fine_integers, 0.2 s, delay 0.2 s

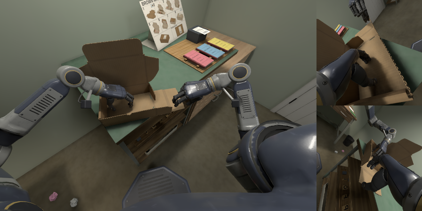R 387 -208 862, 20 34 -92, 0 94 35, 54, tips 15 12 124, 24 81 126, 7 81 126, -10 40 66, -22 39 60. L 457 68 837, 0 0 -100, -10 100 0, 61, tips 15 -7 124, 24 -85 125, 6 -81 124, -10 -41 60, -21 -40 55. Base. Head -14 54. Camera 100 -19 1298, 56 -14 -81, -25 -97 0
38692,-20764,86208,542,29006,5173,5387,1515,1237,12426,2386,8106,12560,665,8143,12575,-989,4041,6619,-2162,3882,5976,45720,6770,83655,-1565,31332,28,6121,1497,-682,12417,2360,-8467,12460,636,-8139,12426,-958,-4064,6041,-2073,-4007,5454,0,0,0,-2509,9496

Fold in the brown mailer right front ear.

34986,-16932,85765,403,29648,5218,5431,1460,1188,12452,2420,8199,12582,668,8128,12574,-1069,4044,6625,-2143,3883,5986,45578,6929,82246,-1494,31387,-10,5983,1494,-1026,12445,2358,-8462,12569,635,-8431,12541,-953,-4088,6263,-2093,-3909,5693,4,4,-1,-2485,9493
